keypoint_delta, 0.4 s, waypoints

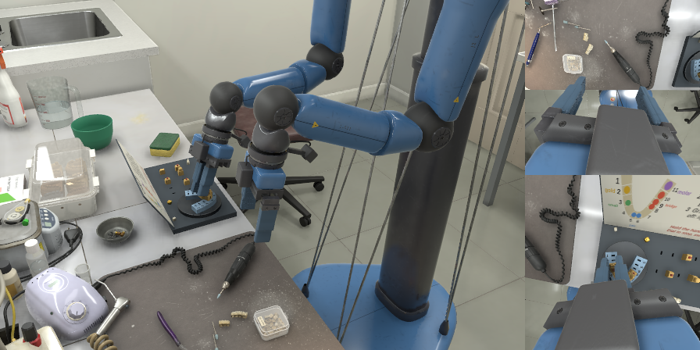R -151 639 956, -30 91 -30, -72 -1 70, 13. L -17 552 725, -17 98 -5, -27 0 96, 94. Base. Camera 716, 0 53 85, 100 1 0

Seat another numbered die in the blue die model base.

R500506500498500502504500495 L500500500500500500500500500 B500500500
